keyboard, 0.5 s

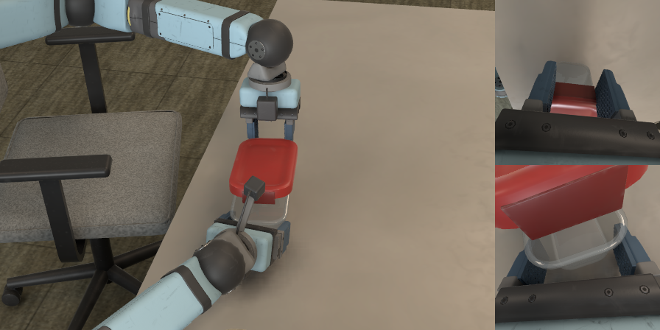R -28 871 976, 30 39 87, 94 0 -33, 80. L 0 818 1145, -1 99 -15, 99 -1 -15, 49. Camera 898, -3 61 80, 100 5 0

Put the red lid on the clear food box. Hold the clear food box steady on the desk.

R> x6 L> a3 f9 s4 e1 x10
